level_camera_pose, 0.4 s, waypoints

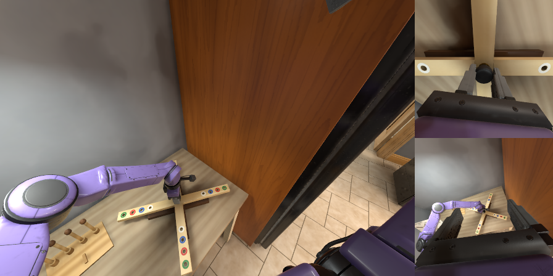R 171 -42 278, -61 61 50, 72 15 68, 94. L -151 668 350, 0 100 0, 9 0 -100, 34. Base. Camera 1565, 0 63 78, 100 0 0
R543489320439561550572515568094 L462667338500600500509500400034 B500500500

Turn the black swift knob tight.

R543489319440562551572515567094 L462667338500600500424500435024 B500500499
